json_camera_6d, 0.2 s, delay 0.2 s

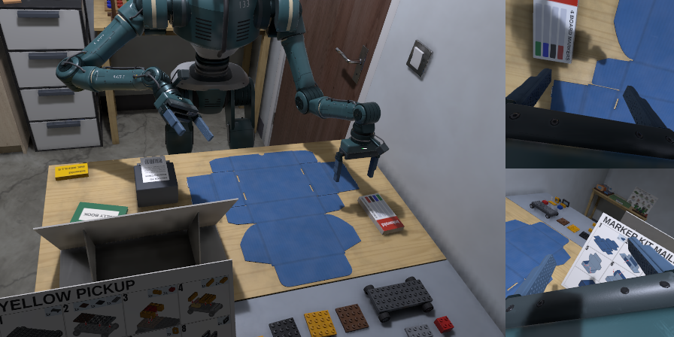R -149 -92 1055, 57 74 -37, -49 -5 -87, 110. L 317 21 1277, -6 86 50, -95 10 -29, 110. Base. Camera 926, 12 -74 -66
{"right": {"position": [-0.149, -0.092, 1.055], "rotation": [0.658, -0.675, -0.333, -0.492, -0.050, -0.869], "gripper": 0.110}, "left": {"position": [0.317, 0.021, 1.277], "rotation": [0.299, 0.491, -0.818, -0.953, 0.104, -0.286], "gripper": 0.110}, "base": [0.000, 0.000, 0.000]}

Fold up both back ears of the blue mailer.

{"right": {"position": [-0.150, -0.070, 1.090], "rotation": [0.536, -0.420, -0.732, -0.759, 0.141, -0.636], "gripper": 0.110}, "left": {"position": [0.317, 0.021, 1.277], "rotation": [0.299, 0.491, -0.818, -0.953, 0.103, -0.286], "gripper": 0.110}, "base": [0.000, 0.000, 0.000]}
